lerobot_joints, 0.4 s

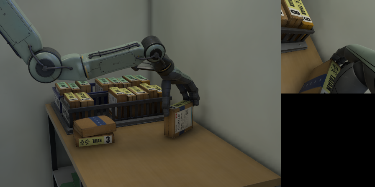R joints 18 25 77 18 -68 -45, 725 -139 94, 7 -16 -99, 92 38 1, 115, tips 20 -14 146, 27 133 144, 5 131 148, -16 127 145. Torso joints 678. Base. Camera -22 -1221 521, 46 84 -27, 88 -48 -1
{"j1.pos": 17.8, "j2.pos": 25.0, "j3.pos": 77.4, "j4.pos": 18.0, "j5.pos": -68.2, "j6.pos": -45.0, "grip.pos": 100, "thumb_x.pos": 20.5, "thumb_y.pos": -14.4, "thumb_z.pos": 145.6, "index_x.pos": 27.5, "index_y.pos": 132.9, "index_z.pos": 143.9, "middle_x.pos": 5.2, "middle_y.pos": 131.0, "middle_z.pos": 148.0, "ring_x.pos": -16.0, "ring_y.pos": 127.1, "ring_z.pos": 145.0, "t1.pos": 677.8, "forward.pos": 0.0, "left.pos": 0.0, "turn_left.pos": 0.0}

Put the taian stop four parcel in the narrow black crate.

{"j1.pos": 17.4, "j2.pos": 26.0, "j3.pos": 87.9, "j4.pos": 18.2, "j5.pos": -79.5, "j6.pos": -43.3, "grip.pos": 97, "thumb_x.pos": 17.6, "thumb_y.pos": -5.4, "thumb_z.pos": 147.7, "index_x.pos": 27.5, "index_y.pos": 126.1, "index_z.pos": 145.9, "middle_x.pos": 5.4, "middle_y.pos": 120.7, "middle_z.pos": 149.6, "ring_x.pos": -15.9, "ring_y.pos": 126.9, "ring_z.pos": 145.0, "t1.pos": 677.9, "forward.pos": 0.1, "left.pos": 0.0, "turn_left.pos": 0.0}
